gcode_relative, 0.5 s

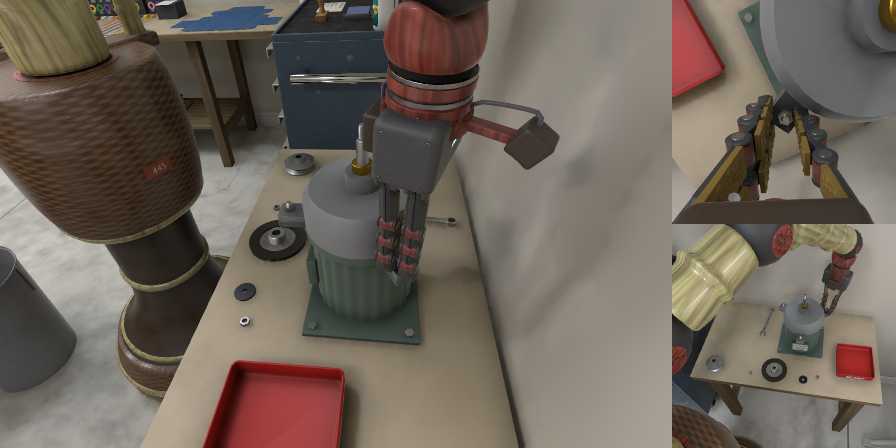R 774 -50 900, -7 5 -100, -7 100 5, 20. Camera 881 -316 1191, -45 60 -66, 83 55 -6

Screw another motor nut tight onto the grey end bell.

G91 G1 X1.8 Y-0.8 Z8.2 A1.7 B-3.8 C52.2 S19.9
